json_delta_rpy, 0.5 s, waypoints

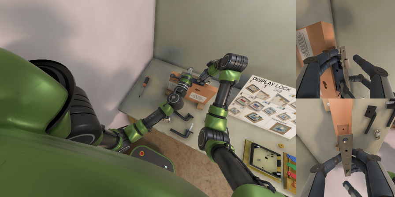R 642 -34 232, -8 34 -94, -100 -1 9, 7, tips 0 -11 144, 12 13 146, -12 14 147. L 632 54 245, 88 12 -45, 47 -19 86, 37, tips 0 27 146, 12 -26 147, -12 -29 147. Base. Camera 90 38 825, 43 22 -88, 46 -89 0

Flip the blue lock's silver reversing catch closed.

{"right": {"position": {"x": -0.1, "y": -0.7, "z": 0.4}, "rotation": {"roll": 0.6, "pitch": -0.2, "yaw": 0.1}, "grip": 0.00, "thumb": {"thumb_x": 0.0, "thumb_y": 26.9, "thumb_z": -15.6}, "index": {"index_x": 0.0, "index_y": -26.1, "index_z": -13.4}, "middle": {"middle_x": 0.0, "middle_y": -25.0, "middle_z": -12.4}}, "left": {"position": {"x": -25.9, "y": -0.2, "z": -0.9}, "rotation": {"roll": -7.9, "pitch": -0.6, "yaw": -1.2}, "grip": 0.22, "thumb": {"thumb_x": 0.0, "thumb_y": 0.2, "thumb_z": 0.2}, "index": {"index_x": 0.0, "index_y": -0.1, "index_z": 0.0}, "middle": {"middle_x": 0.0, "middle_y": 18.0, "middle_z": -5.0}}, "base": {"forward": 0.0, "left": -0.4, "turn_left": -0.1}}
